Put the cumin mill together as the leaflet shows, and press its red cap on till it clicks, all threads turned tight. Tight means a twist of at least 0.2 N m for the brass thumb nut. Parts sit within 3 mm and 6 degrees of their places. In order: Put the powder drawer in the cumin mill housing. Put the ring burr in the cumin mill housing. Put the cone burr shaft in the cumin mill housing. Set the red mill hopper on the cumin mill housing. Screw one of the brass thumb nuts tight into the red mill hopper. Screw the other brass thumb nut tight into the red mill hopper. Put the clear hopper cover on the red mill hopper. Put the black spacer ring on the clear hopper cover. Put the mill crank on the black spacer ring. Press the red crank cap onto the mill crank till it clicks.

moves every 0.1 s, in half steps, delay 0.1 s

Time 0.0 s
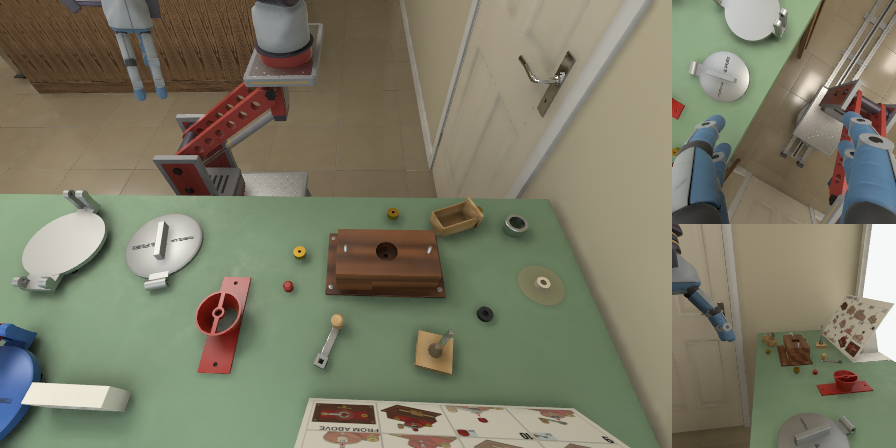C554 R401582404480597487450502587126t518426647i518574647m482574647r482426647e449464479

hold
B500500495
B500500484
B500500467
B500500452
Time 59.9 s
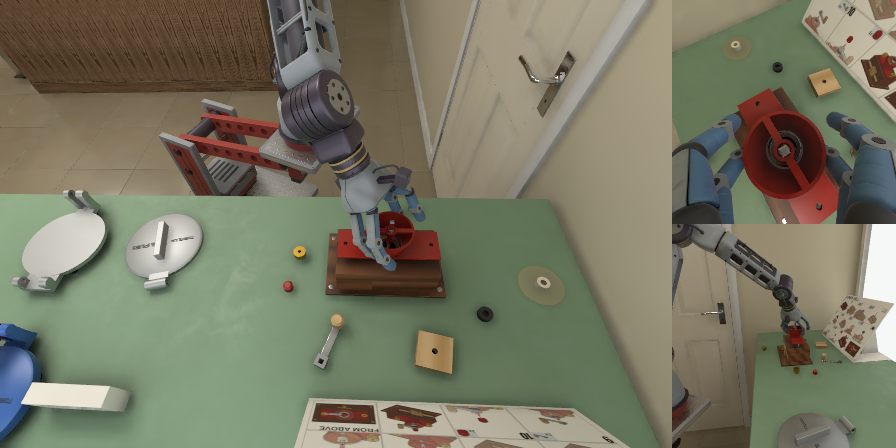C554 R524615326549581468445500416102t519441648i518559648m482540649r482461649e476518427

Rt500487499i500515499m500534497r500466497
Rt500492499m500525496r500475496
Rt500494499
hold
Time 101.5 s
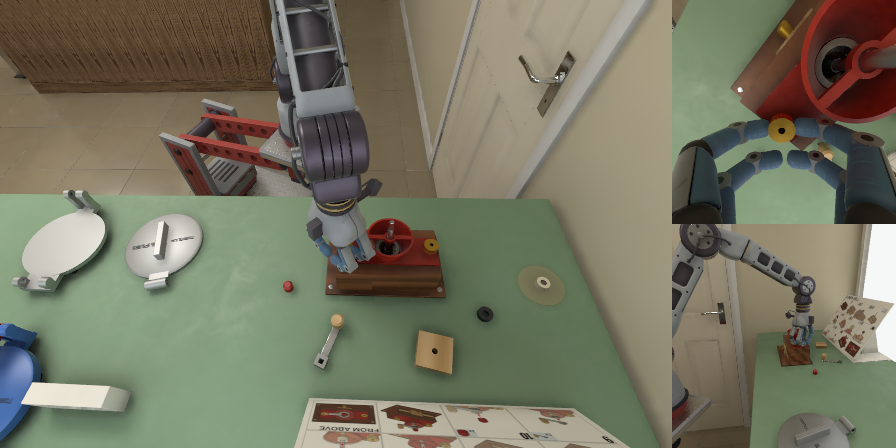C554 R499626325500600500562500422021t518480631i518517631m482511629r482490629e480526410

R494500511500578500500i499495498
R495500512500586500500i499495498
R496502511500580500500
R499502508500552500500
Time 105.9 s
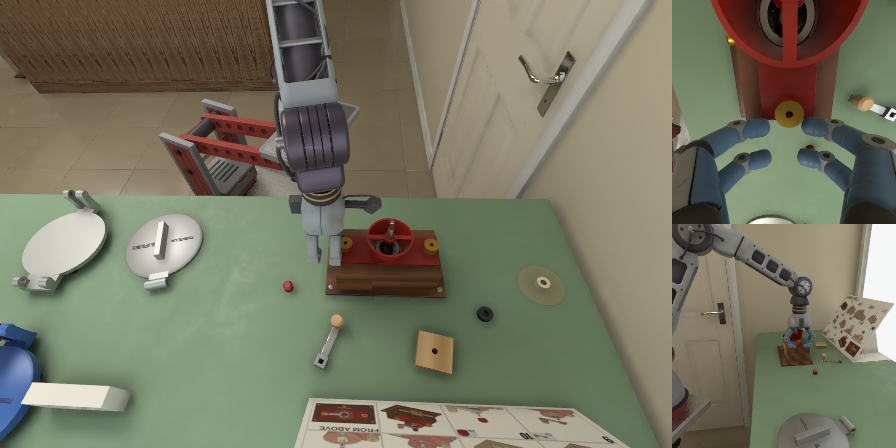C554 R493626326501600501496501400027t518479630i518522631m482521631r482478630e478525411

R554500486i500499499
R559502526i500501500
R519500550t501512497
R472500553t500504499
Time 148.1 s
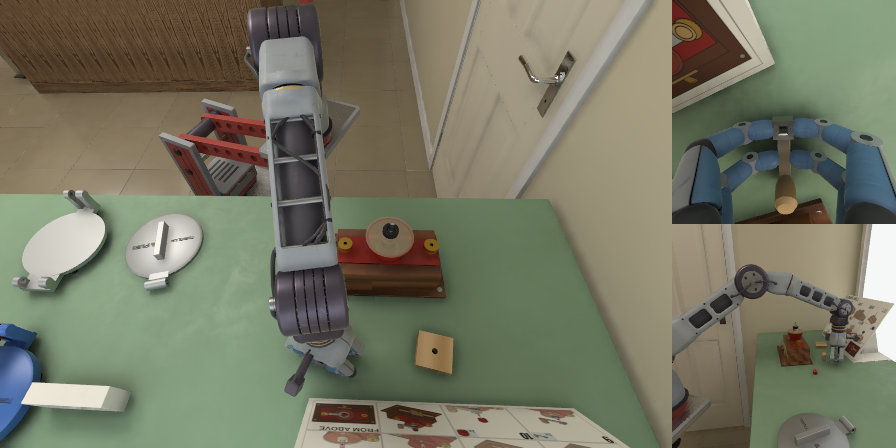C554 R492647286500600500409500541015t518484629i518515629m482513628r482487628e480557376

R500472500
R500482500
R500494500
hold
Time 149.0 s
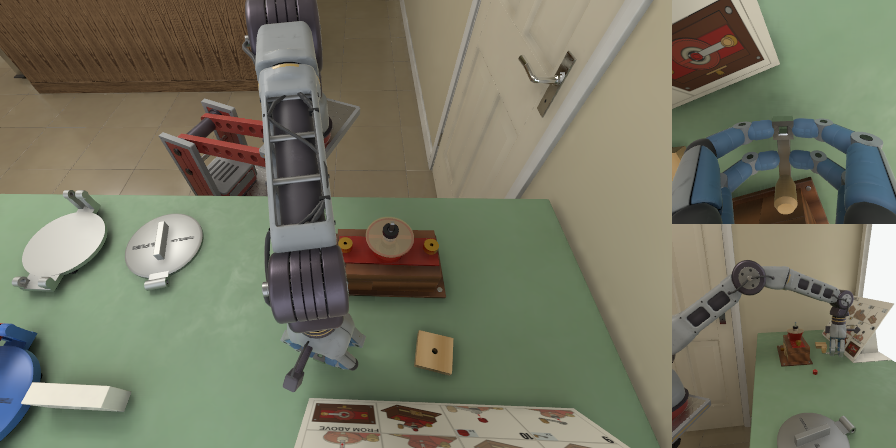C554 R493636287500600500404500529015t518484629i518515629m482513628r482487628e480552380

R521424543502416499500
R526428549500412500500
R528432555500410500500
R531438560503410500500
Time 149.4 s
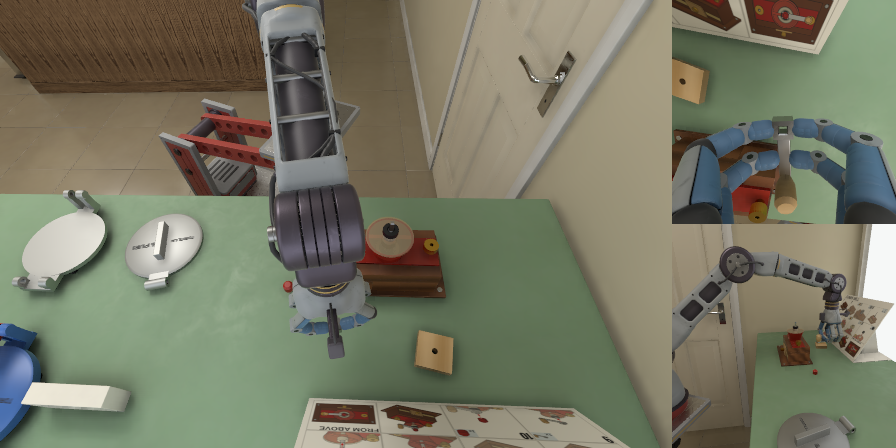C554 R498620297500600500405500468015t518484629i518515629m482513628r482487628e482541390

R531444563503410500500
R533446566502410499500
R535450568502410499500t501512493i500480488m500481487
R536456569500412500500
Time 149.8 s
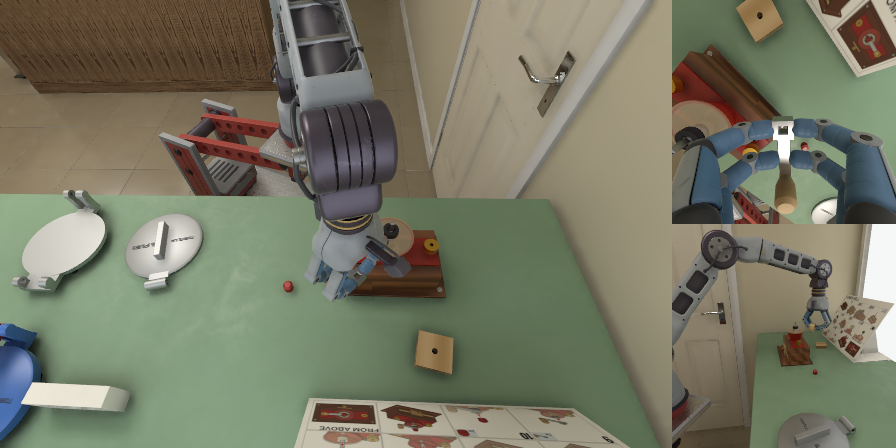C554 R505608310501600500445501416015t518484629i518515629m482513628r482487628e483531403

R537464571500424500500
R535476568503440500500
R523498549503466500500
R512514526502486499500
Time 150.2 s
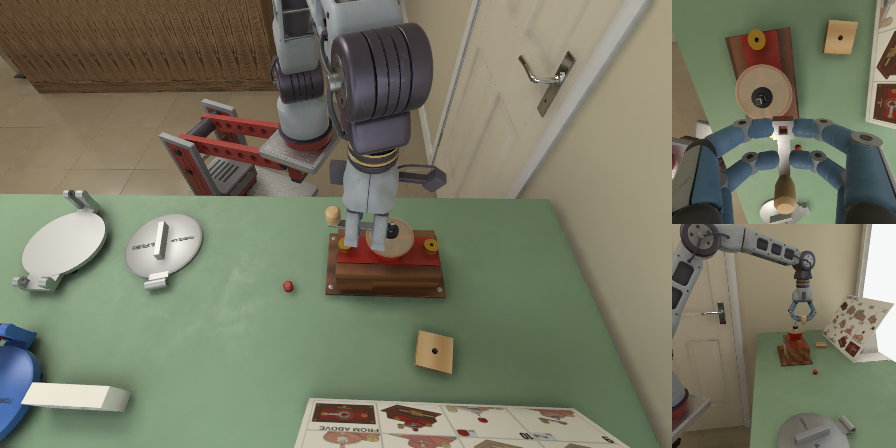C554 R512602325500600500493500400015t519484629i518515629m482512628r482487628e484524414

R505516509
R503508503
R501504502
hold
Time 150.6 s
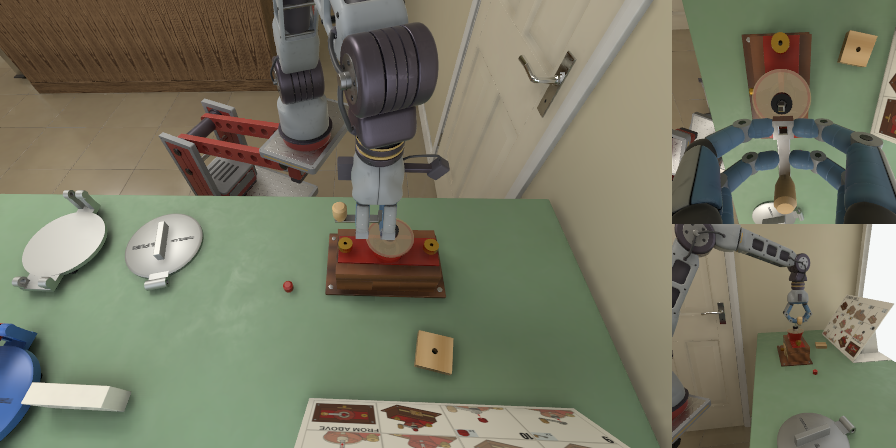C554 R513605327501600501496501400015t519484629i518515629m482512628r482487628e484524415

hold
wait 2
R511502501
R521504500500500503500
R520506501
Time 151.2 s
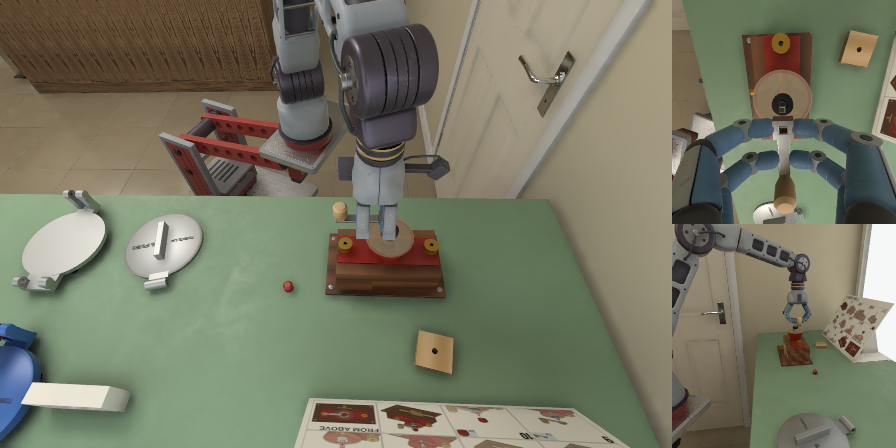C554 R515605327501600501496501400015t519484629i518515629m482512628r482487628e485525415

R511508501
R506512500
R503514500
R500508500
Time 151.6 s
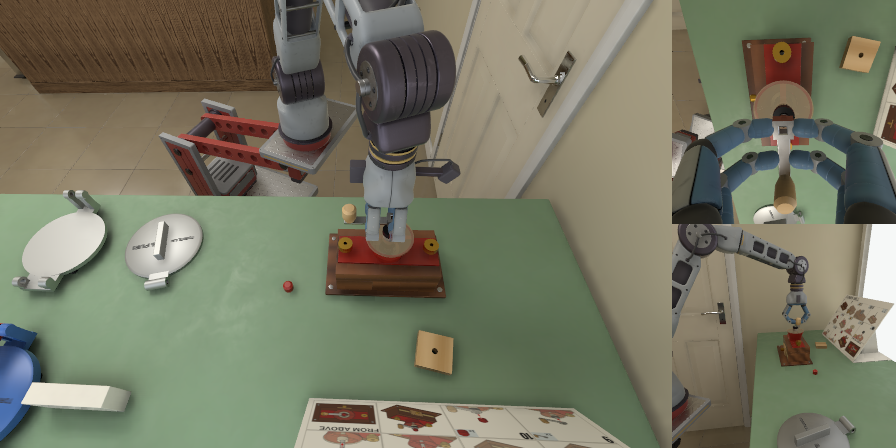C554 R517607327499600501496501400015t519484629i518515629m482512628r482487628e486525414

hold
hold
R500508500
R500514500
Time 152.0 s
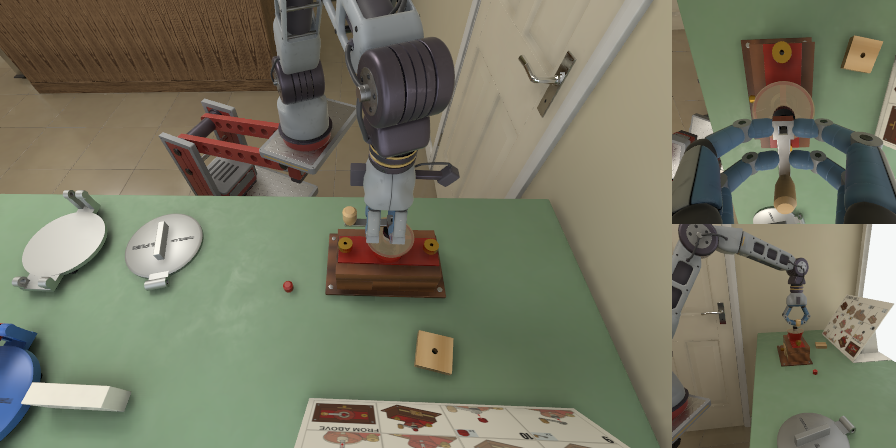C554 R517609327500600501496501400015t519484629i518515629m482512628r482487628e486525414

R500516500
R500512500t499512494r500519487
R500508500
hold
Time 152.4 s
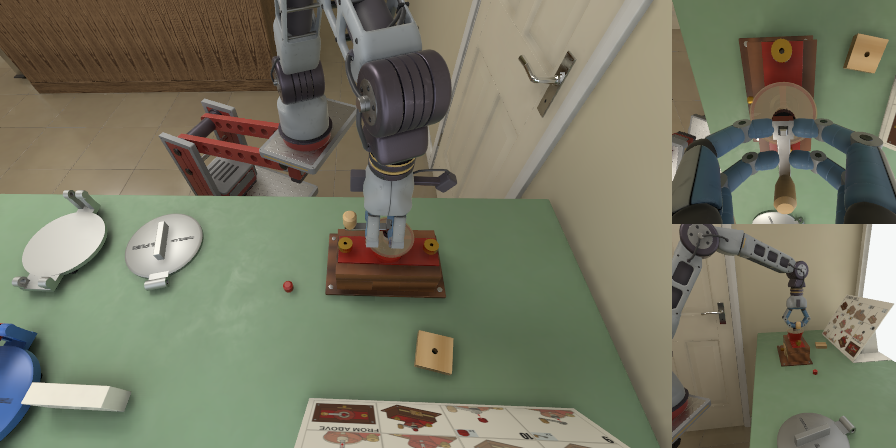C554 R517611327500600501496501400014t518485629i518515629m482513628r482487628e487525413

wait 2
R500500500t500506497i500489495m500490494r500510494
R500502500t501500500i500499500m500499500r500501500
Rt500499500i500501500m500501500r500499500
R500502500
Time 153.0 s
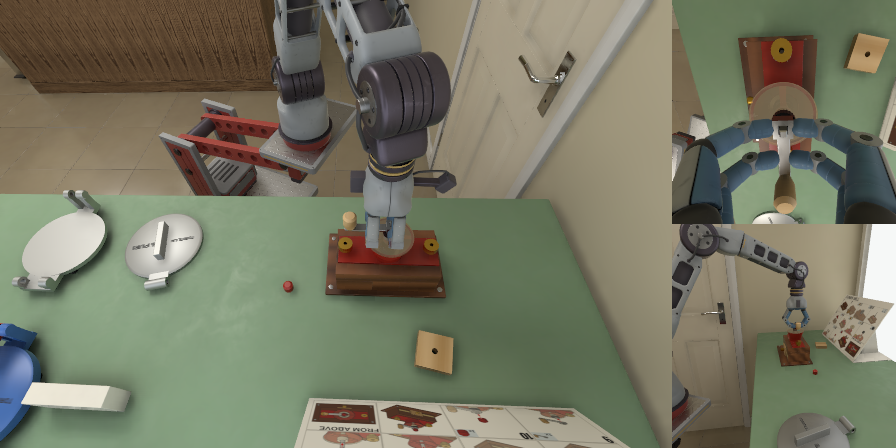C554 R517612327500600501496501400017t519483630i518516630m482513628r482487628e487525413

R500502500t500499500i500501500m500502500r500498500
Rt500499500i500501500m500502500
Rt500495500i500505500m500505500r500495500
Rt500490500i500510500m500510501r500491501
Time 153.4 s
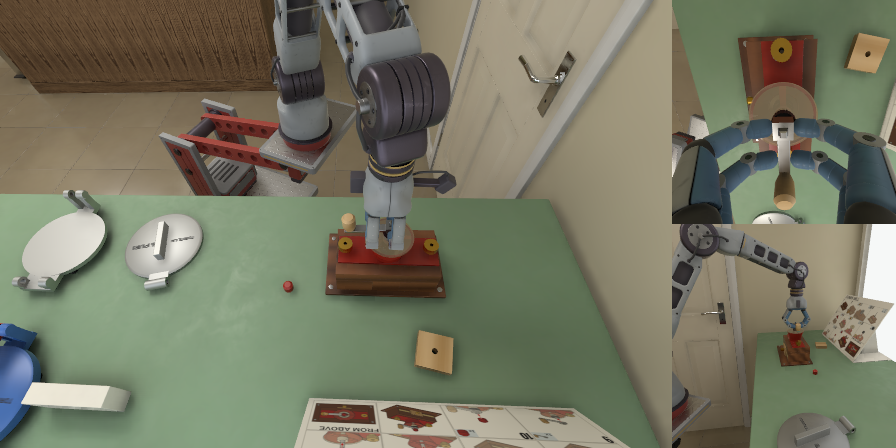C554 R517612327500600501496501400021t518481630i518518630m482515628r482484628e487526413

Rt500490502i500512501m500511502r500489502
Rt500495501i500508501
Ri500502500m500505501
Ri500499500
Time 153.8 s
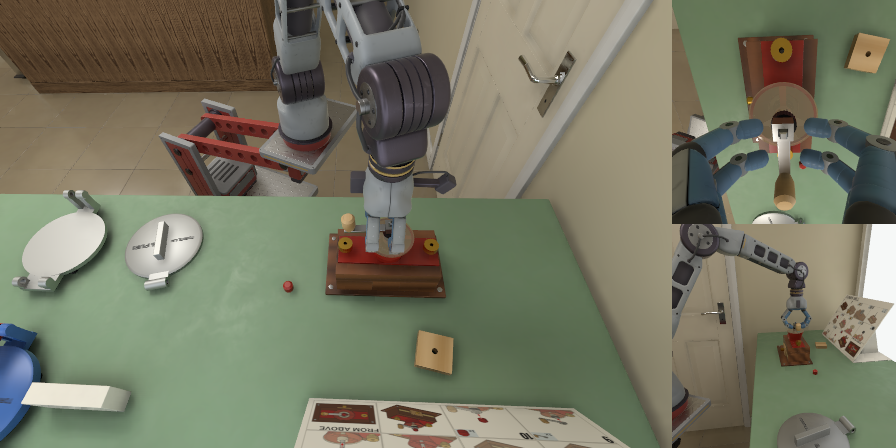C554 R517612327499600501496501400040t518472631i518528630m482526630r482474630e487526413

hold
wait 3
R500478500
R497454500
R482436497496506498500
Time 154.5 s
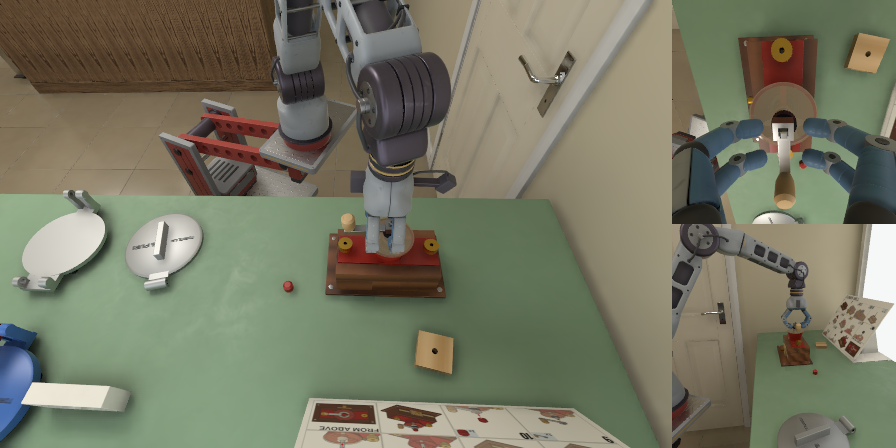C554 R517609327499600501496501400038t518473631i518527630m482527630r482474630e486525414

R459432493492516494500
R427440489484532487500
R401464483477546480500
R388496480475552477500
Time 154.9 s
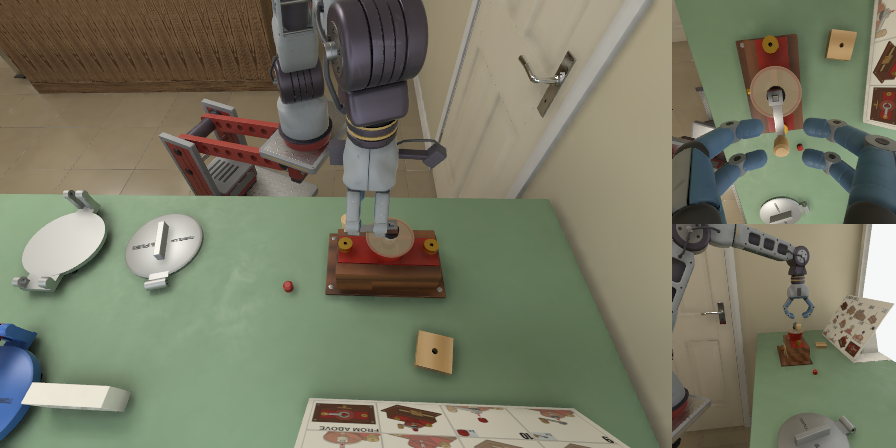C554 R506596325505600492479493402038t518473631i518527630m482527630r482474630e478520423

R388526480477552473500
R398554480477552470500
R409574480478552466500
R429596485482550463500
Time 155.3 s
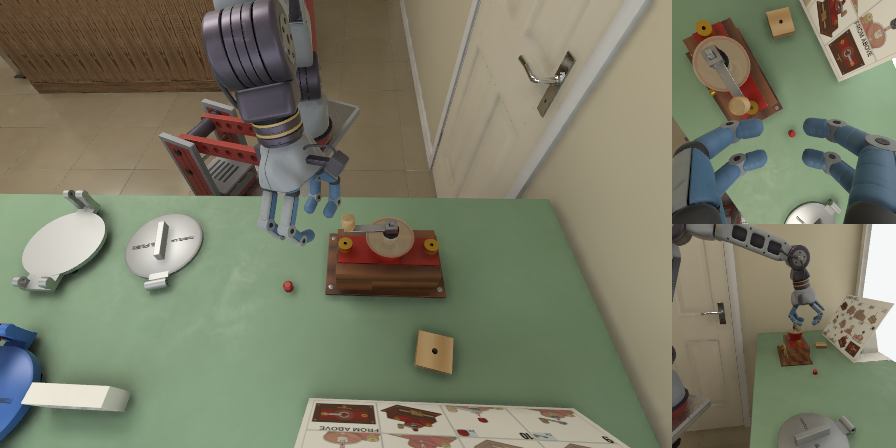C554 R484603320519594471441487420038t518473631i518527630m482527630r482474630e469517429

R446606489483548462500
R467610492485540468500
R479604494489530475500
R492580497494516487500
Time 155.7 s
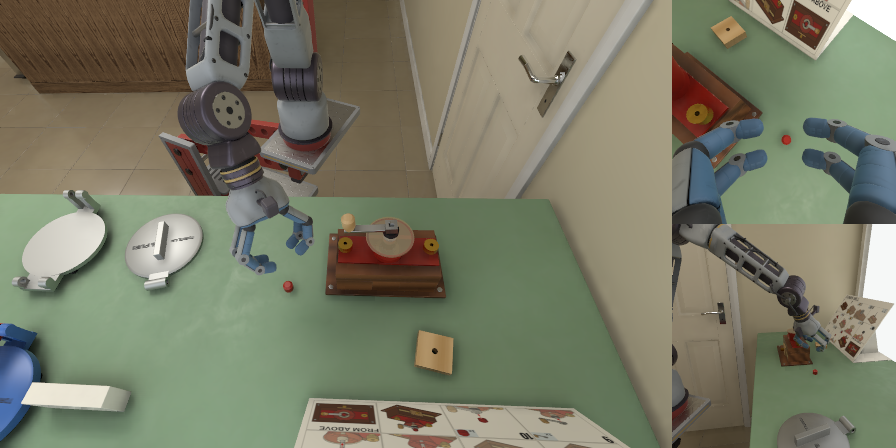C554 R474624317529583453417498444038t518473631i518527630m482527630r482474630e464520423

R499552496498506494500
R505526496
R503514497
hold
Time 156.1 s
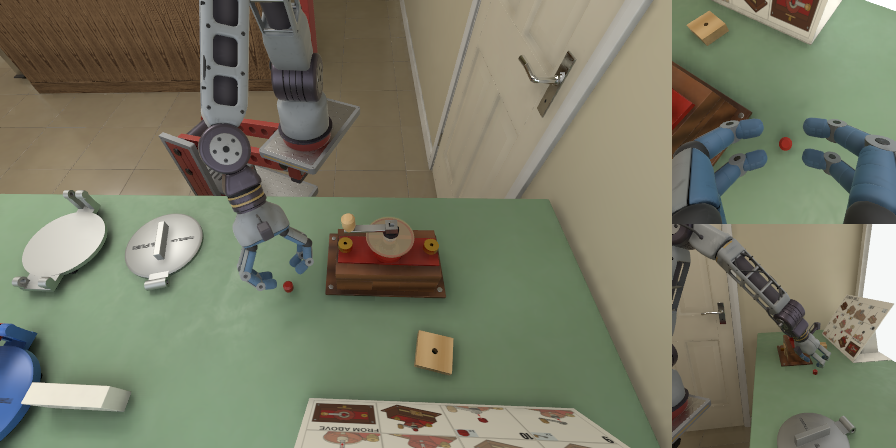C554 R473634316531581450415501448038t518473631i518527630m482527630r482474630e463522418

R500502500
hold
R500502500
hold
hold
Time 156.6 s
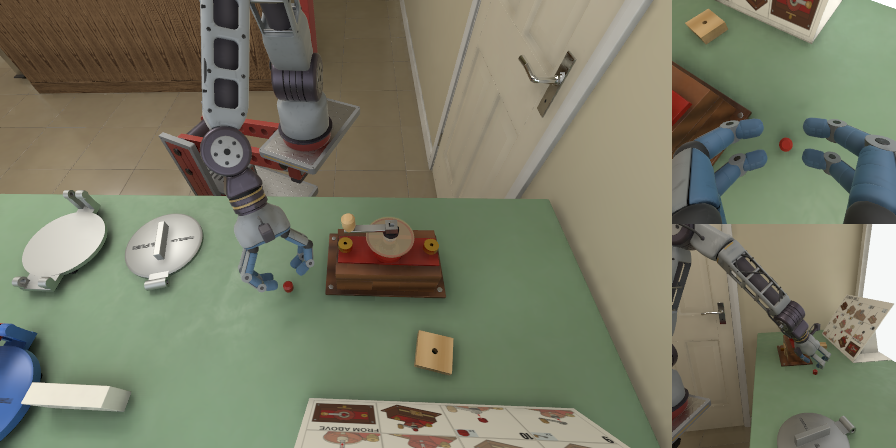C554 R473635316531581450415500448038t518473631i518527630m482527630r482474630e463522418

hold
R502514493t500504500i500497501m500497501r500503501
R504528489t500503499i500497499m500497499r500503499
R507538486t500507497i500490496m500490496r500510496
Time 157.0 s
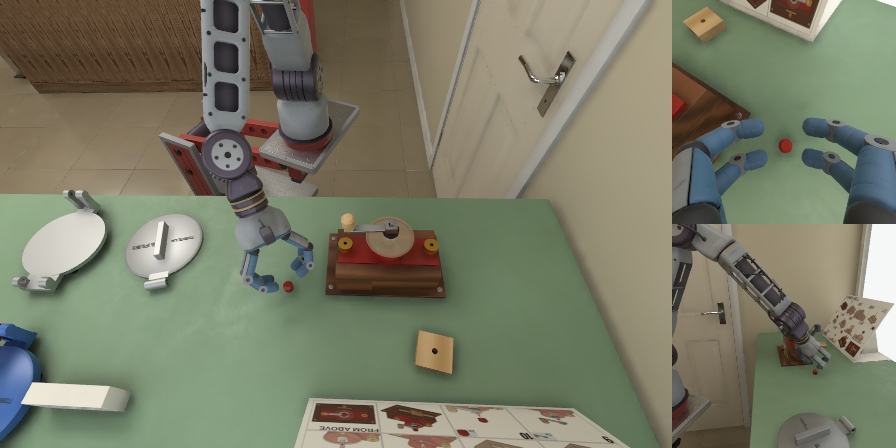C554 R474638315531581450415500448034t518475631i518525631m482525630r482475630e463523415

R506538489t500501500i500499500m500499500r500501500
R505532490t500502499i500495499m500495499r500505499
R503522495t500498501i500503502m500503502r500496502
R503512497t500499501
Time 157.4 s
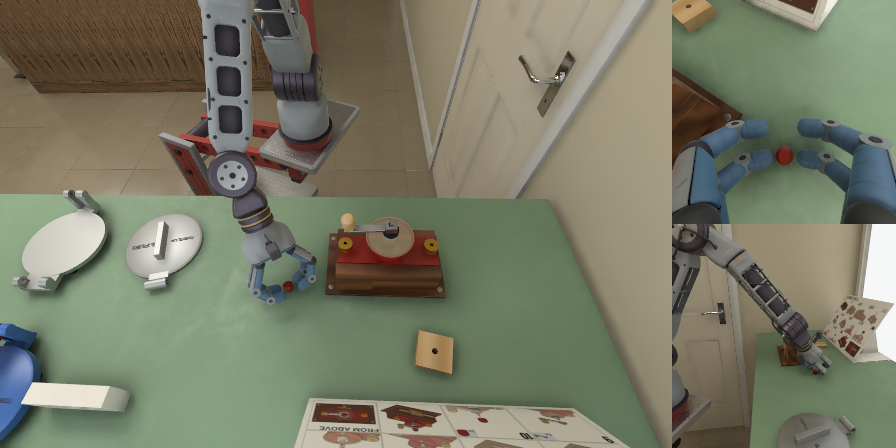C554 R475644313531581450415500448027t518478629i518520629m482520629r482480629e463526410

hold
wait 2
Rt500505500i500497500m500497500r500503500
R500500500500502500500t500506500i500493500m500493500r500507500
Rt500505500m500490500r500510500
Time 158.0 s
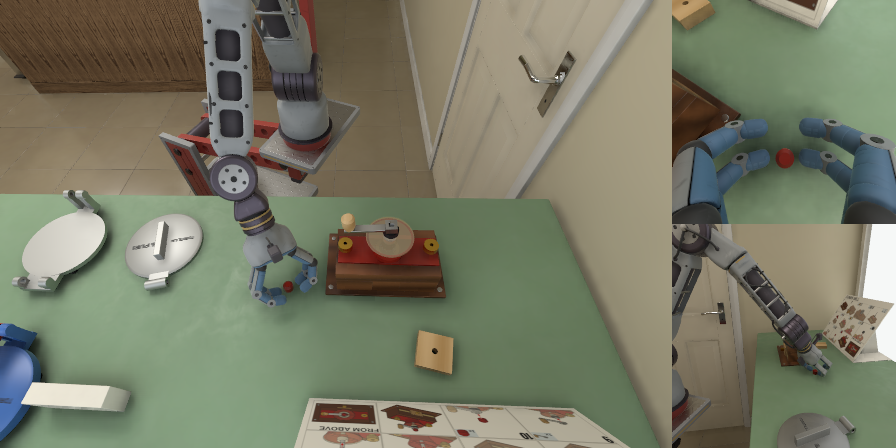C554 R475645313531581450415500448026t518479631i518522630m482522630r482478630e463526410

R500500500500500500500t500503500m500495500r500505500
Ri500495500m500496500r500505500
Rt500502500m500501500r500499500
Rt500503500
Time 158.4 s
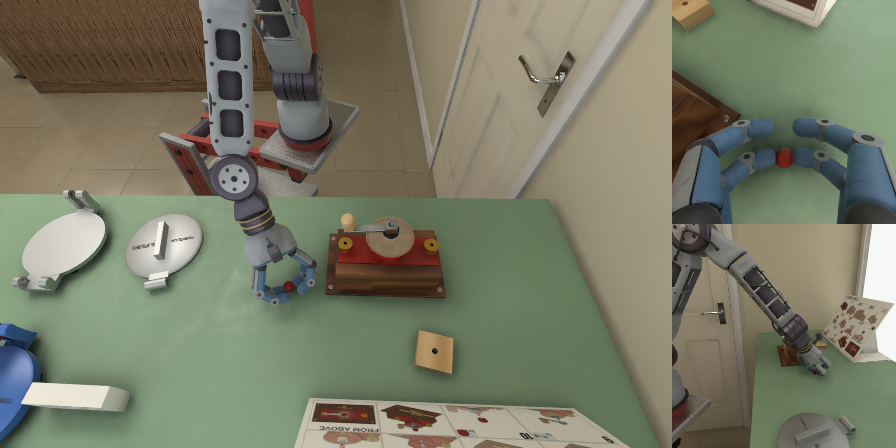C554 R475645313530581450414500448015t518484631i518515630m482516631r482483631e463526410

Rt500500499i500498499m500497498r500503498
Rt500504497i500493496m500489495r500511495
R500498500t500508495i500486492m500483491r500517491
R500488500t500509494i500485490m500481489r500519489
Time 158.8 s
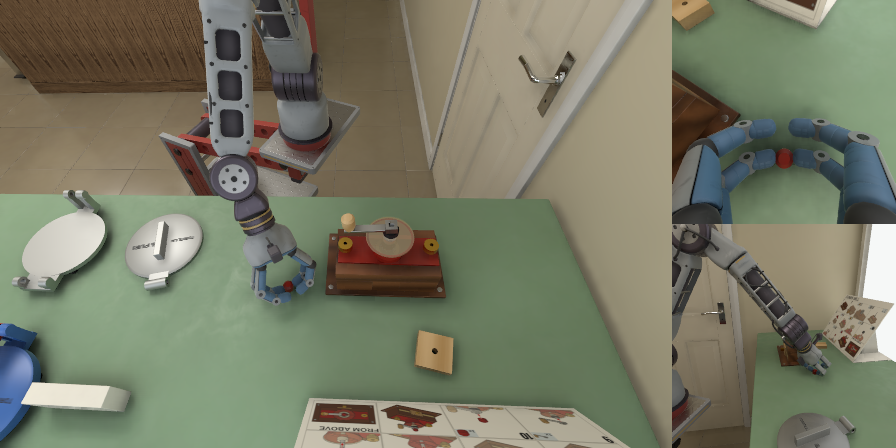C554 R475645313530581450414500448007t518487629i518509628m482515630r482484630e463526410

R500478500t500505497i500492495m500483491r500517491
R500470500t500501500i500499499m500487493r500514493
R500470500t500496504i500509506m500498501r500503501
R500480500t500496504
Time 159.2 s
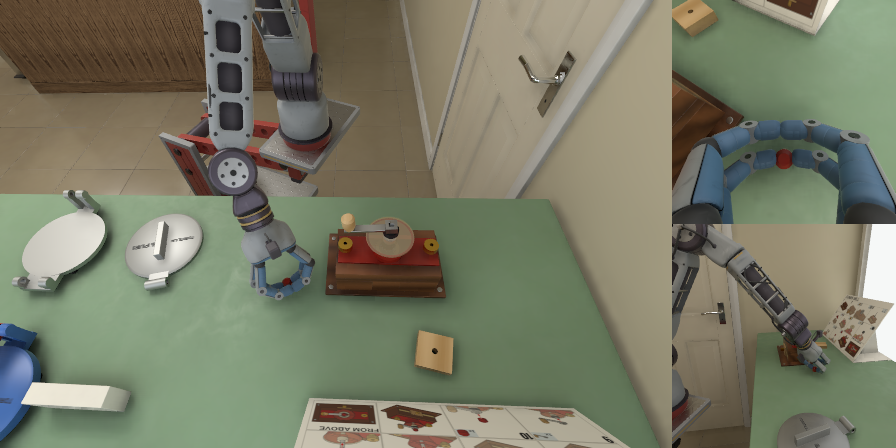C554 R475640313531581450414500448000t518491627i518504625m482515630r482485630e463524413

Rm500497501r500504500
Rr500505499
Rm500495498r500506498
Ri500501500
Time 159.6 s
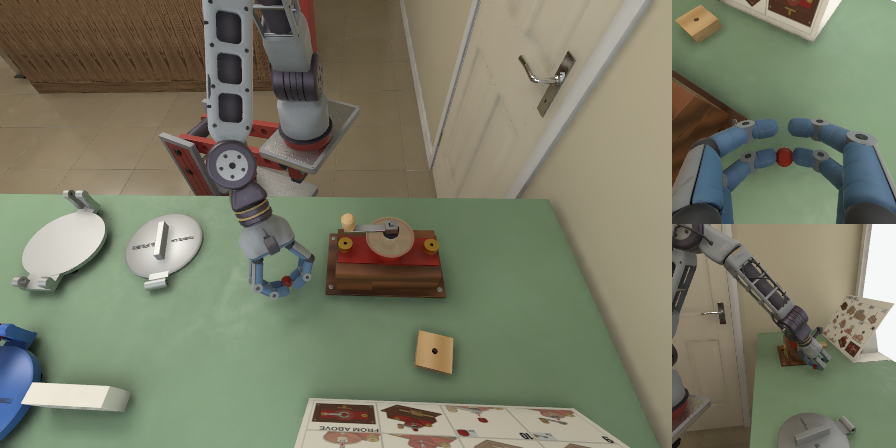C554 R475639313531581450414500448009t518487630i518512631m482516632r482484632e463524414

R500496500m500494497r500506497
R502474499501502502500m500493497r500507497
R506446500501506502500r500507496
R513418502501514502500m500493497
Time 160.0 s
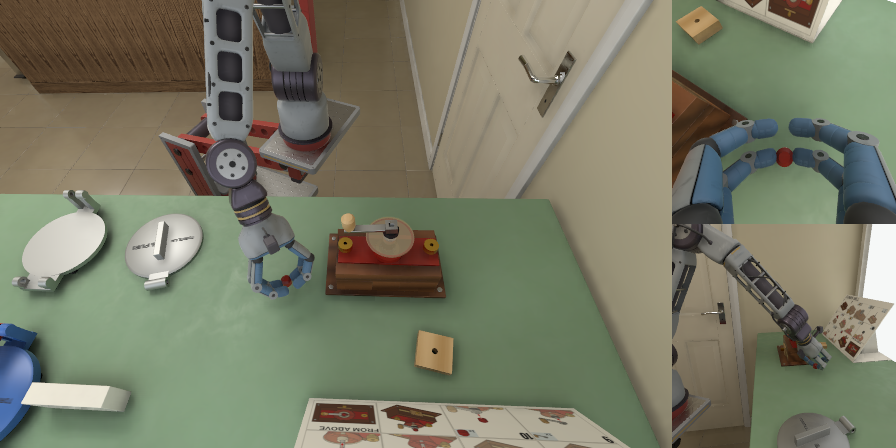C554 R475635313530581450414500449010t518487630i518513631m482516632r482484632e464522417

R517402504504524502500m500492496r500508496
R525394508504530502500r500508496
R535396510504532502500m500491496
R546402513503534500500m500491496r500509495
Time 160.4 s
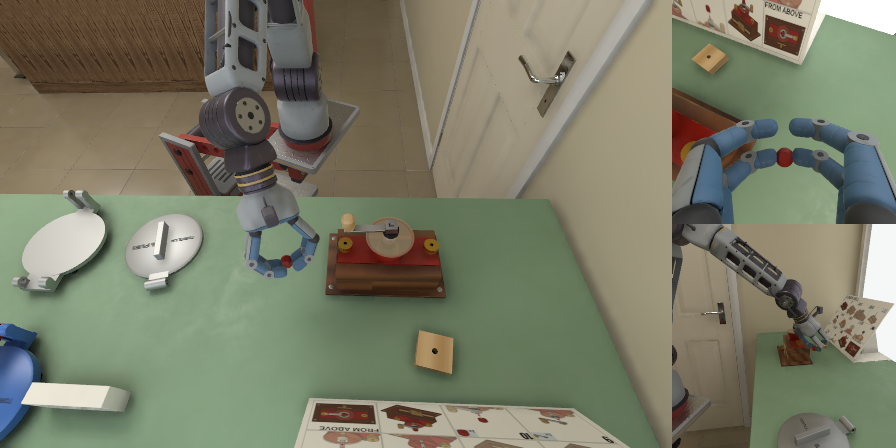C554 R479614314520583448406500465010t518487630i518513631m482516632r482485632e469516432

R557410517501534502500m500490495
R572422522500534500500
R585438525498534501500r500510495
R594462530497534500500m500489495
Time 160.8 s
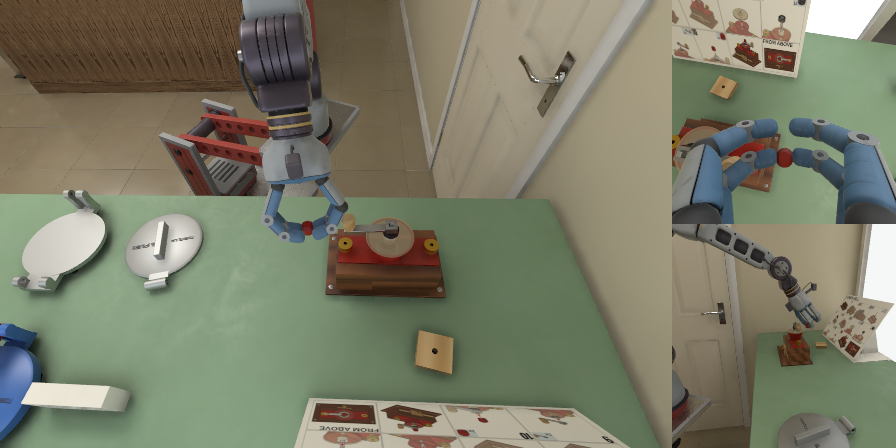C554 R492596318506583445401500488010t518487630i518513631m482515632r482485631e474514442

R600484530497534500500r500510494
R600508527496530498500m500489494
R593526523494524500500m500488494r500511494
R567534516497514500500
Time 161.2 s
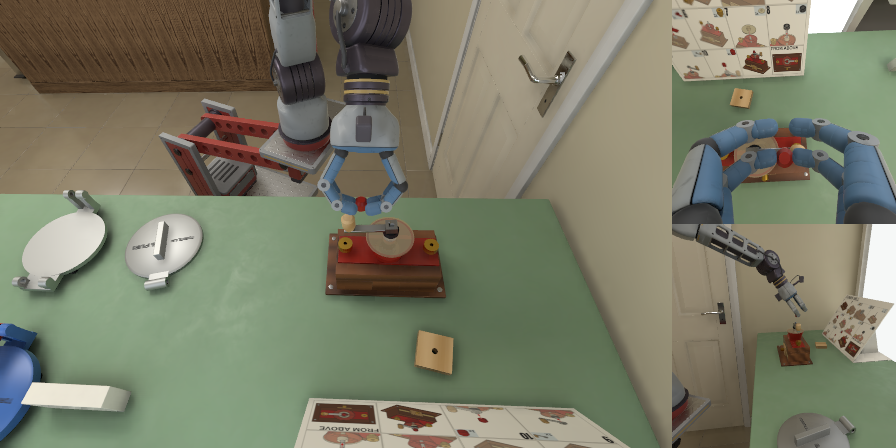C554 R513594324494582443401500511010t518487630i518513631m482515631r482485631e480514441

R539530509m500488494
R517520501m500487494r500512494
R507510499m500487493
R503504500
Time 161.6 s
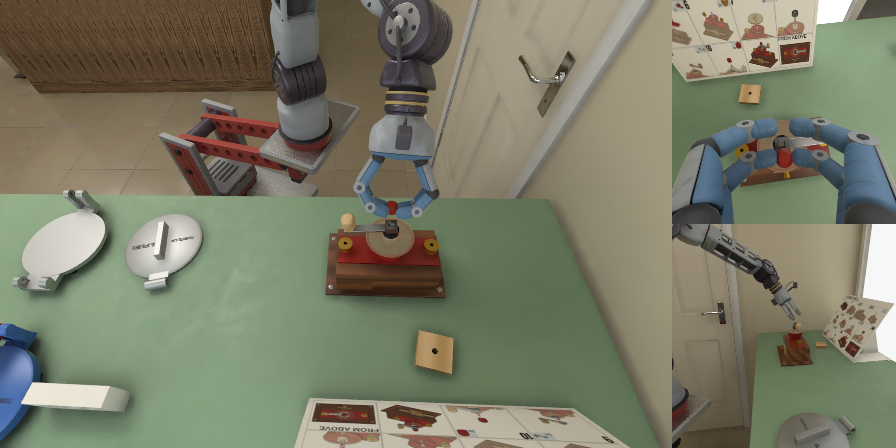C554 R521600326491581443401500515010t518487630i518513631m482515631r482485631e483515439

Rr500513493
Rm500486493
R500502500500502500500
Rr500514493
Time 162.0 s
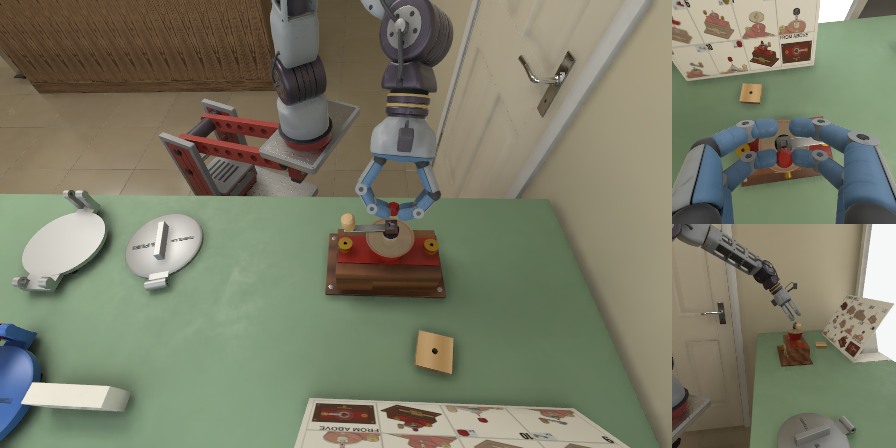C554 R521600326491581443401500515010t518487630i518513631m482515631r482485631e483515439

R500500500500500500500
Rm500485492
Rr500515493
R500500497
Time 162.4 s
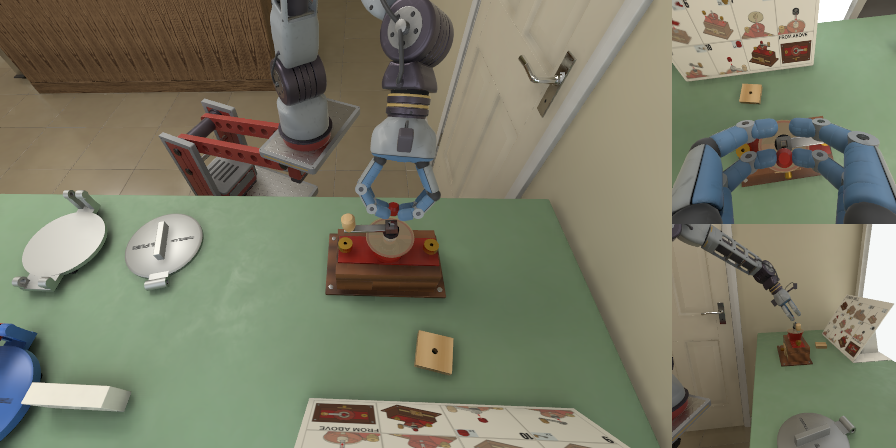C554 R521600326491581443401500515010t518487630i518513631m482515631r482485631e483515439

R498502489r500515492
R497504481m500484492
R498508483r500516492
R500510487
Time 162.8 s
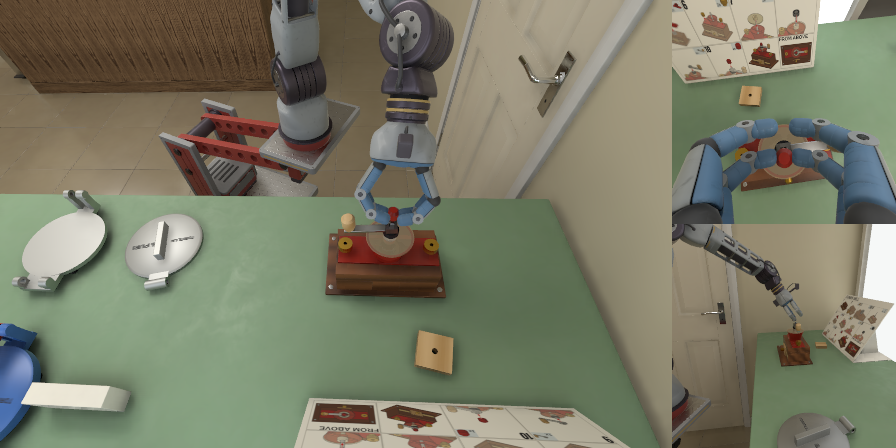C554 R521601323491581443401500515010t518487630i518513631m482515631r482485631e484516436

R499512493m500484491r500516491
R500512497m500483491r500517491
R500508500
hold
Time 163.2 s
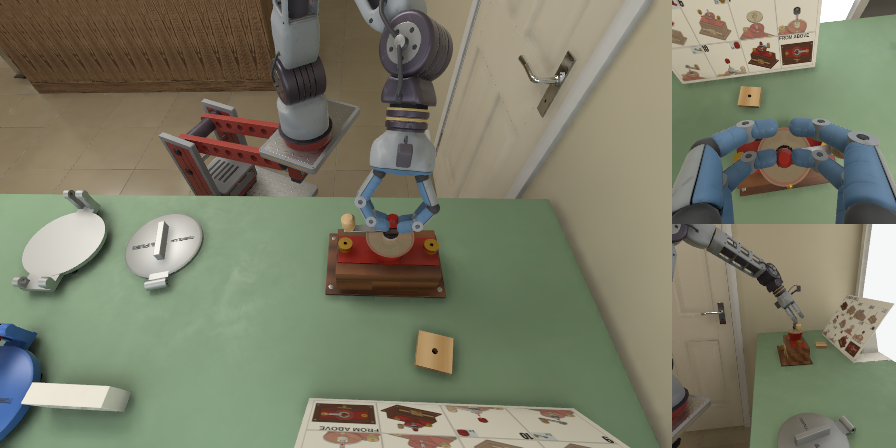C554 R521603322491581443401500515010t518487630i518513631m482515631r482485631e484517435

hold
Rm500482490r500518490
hold
R500504500
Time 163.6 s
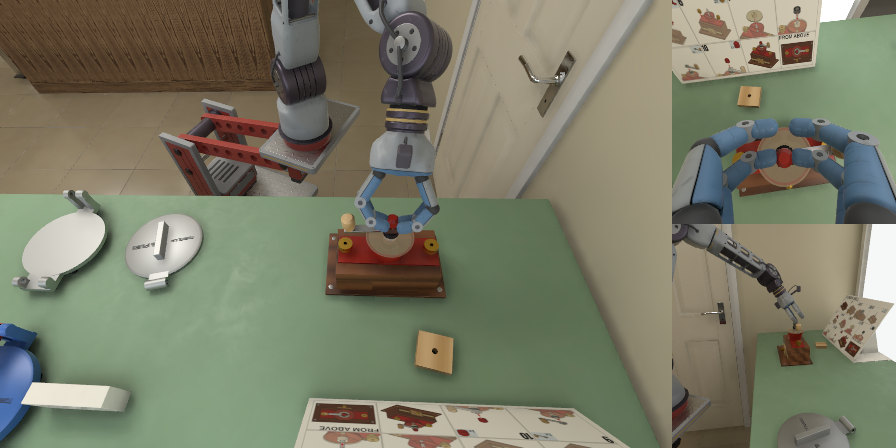C554 R520603322491581443401500515010t518487630i518513631m482515631r482485631e484516435

R500510500
R500512500r500519490
R500512500r500519489
R500514500m500481489
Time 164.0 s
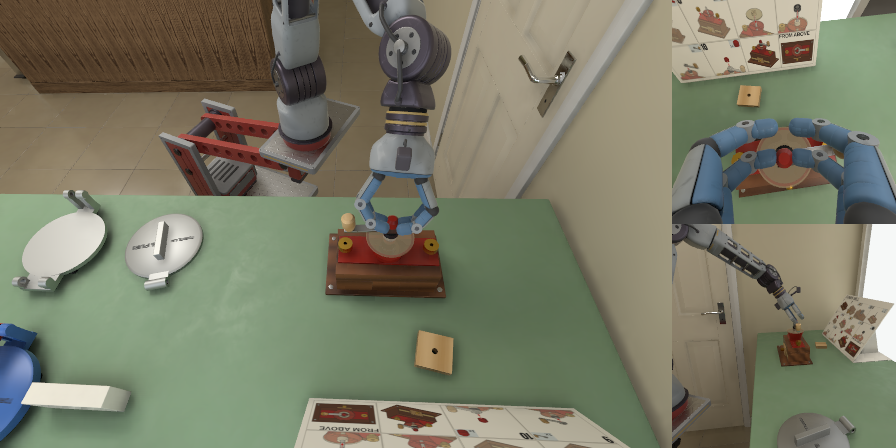C554 R521605322491581442401500515010t518487630i518513631m482515631r482485631e484517435

R500516500m500481490
R500516500r500520489
Rm500480490
hold
hold
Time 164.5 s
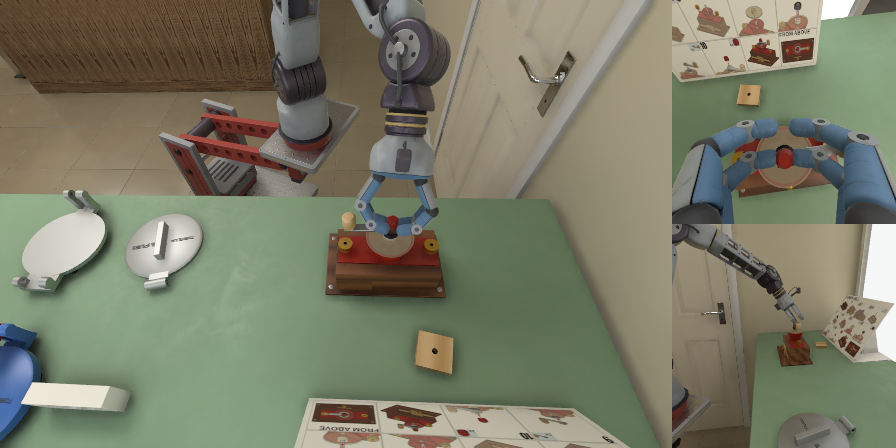C554 R521605322491582443401500515010t518487630i518513631m482515630r482485630e485517434

Rr500520490
R499510498r500521490
R500504500m500479490
R500500500
R500498500m500479489
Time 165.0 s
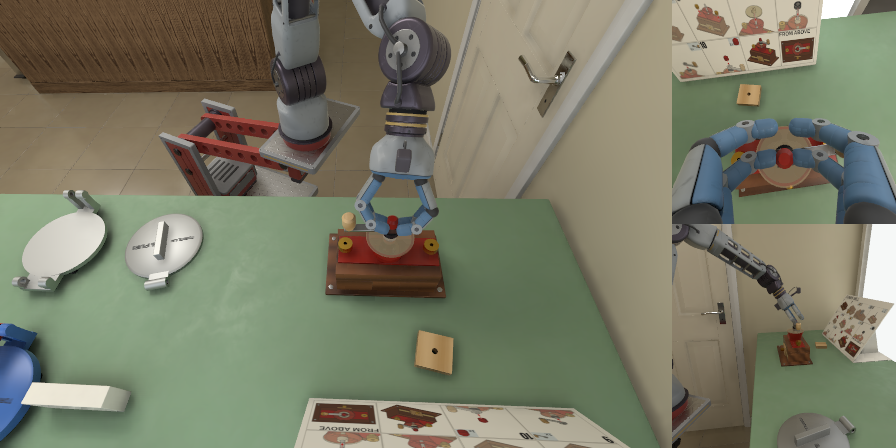C554 R521605322491582443401500515010t518487630i518513631m482515631r482485631e484517435

R499498498
R499496498m500478488r500521488
R500496500
R500496500m500478487r500522487
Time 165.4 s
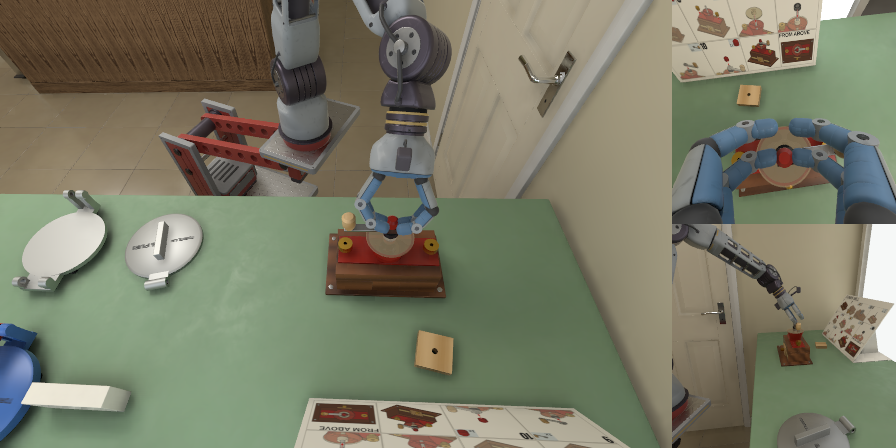C554 R520604322491581443401500515010t518487630i518513631m482515632r482485632e484517435

hold
hold
Rm500478486r500522486
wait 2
R500500497t500496500i500504500m500481486r500519486
R500502497t500493500i500507500m500485487r500515487
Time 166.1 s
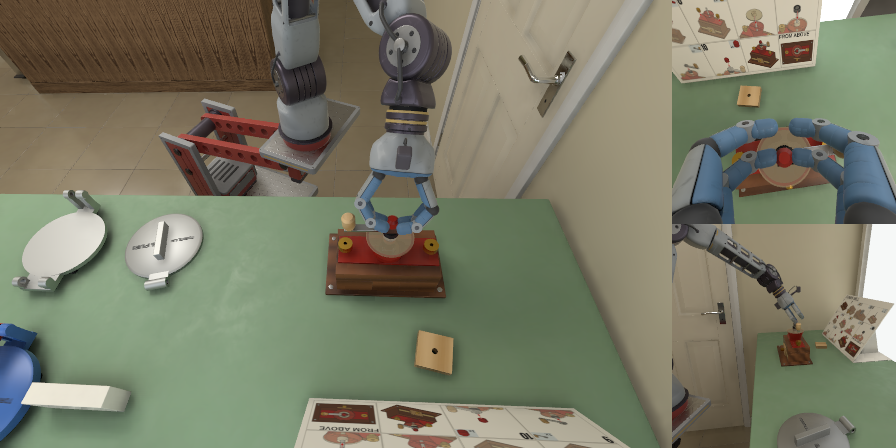C554 R520604322491581443401500515010t518487630i518513631m482515632r482485632e484517435

R500504497t500490501i500510500m500490488r500510488
R500502497t500490501i500510500m500494490r500506490
R500500497m500496492r500504492
Ri500504500m500498495r500502495
